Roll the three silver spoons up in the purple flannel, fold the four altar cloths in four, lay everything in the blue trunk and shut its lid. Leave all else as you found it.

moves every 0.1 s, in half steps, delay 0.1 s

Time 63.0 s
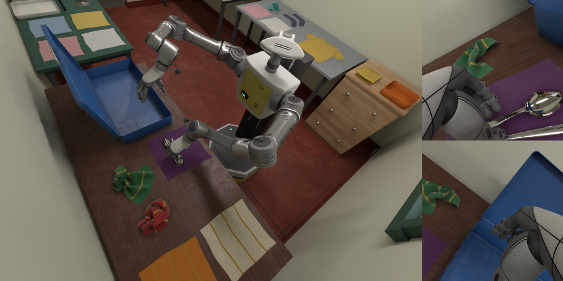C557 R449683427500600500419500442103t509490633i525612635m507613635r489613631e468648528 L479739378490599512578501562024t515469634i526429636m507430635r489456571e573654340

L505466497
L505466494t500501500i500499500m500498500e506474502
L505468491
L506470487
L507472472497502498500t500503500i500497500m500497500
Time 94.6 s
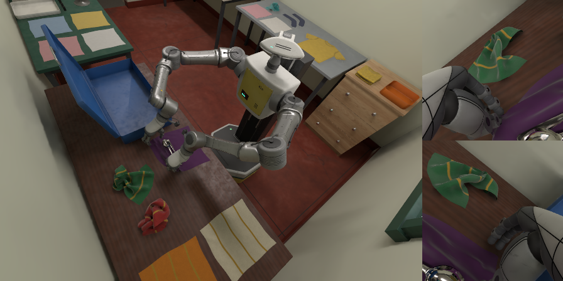C557 R450737394500600500419500442056t513515634i525588636m507587636r489543571e465674496 L482736354502600501581498558000t519449632i527437637m506448632r489454560e580650337

Ri501495500m500494500 Lt500492497
R502498501t501503500i501495500m500495500 Lt500492497
Rt501504500i500495500 Lt500492497
Rt500501500i500499500 Lt500492497
Ri500499500 Lt500492497
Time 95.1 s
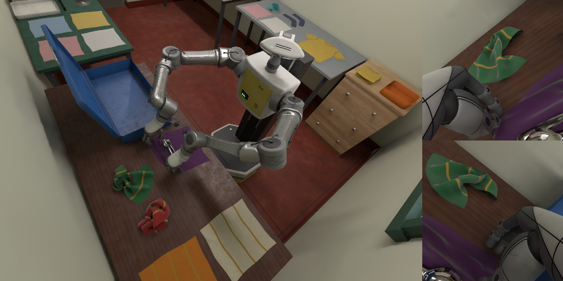C557 R450737393499600499419499442045t513519634i526581636m507580636r489543571e465674496 L482736354502600501581498558000t519449632i527437637m505448632r489454560e580650337

Ri500499500 Lt500492497
Rt500505499i500496499m500498499 Lt500492497
Rt500502500i500499500m500501500 Lt500492497
Ri500501500m500501500 Lt500492497
Lt500492497
Lt500492497
Lt500492497
R502504501 Lt500492497
R501510498 Lt500492497i497512496
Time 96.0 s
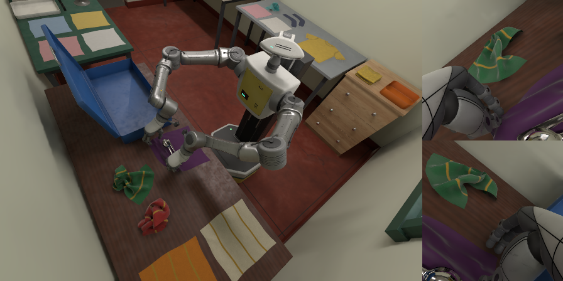C557 R450737393499600499419499442043t514521634i526580635m507580635r489543571e465674496 L482736354502600501581498558000t519449633i527437637m505448632r489454560e580650337

R501514498 Lt500492497
R500512500 Lt500492497
R500512500 Lt500492497
R500514500 Lt500492497
R500514500 Lt500492497
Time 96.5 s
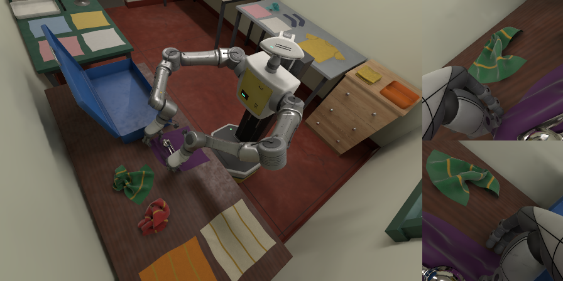C557 R449741393499600499419499442043t514521634i526580635m507580635r489543571e465676495 L482736354502600501581498558000t519449633i527437637m505448632r489454560e580650337

R500514500 Lt500492497
R502508501 Lt500492497
Lt500492497
R502498501 Lt500492497
Lt500492497
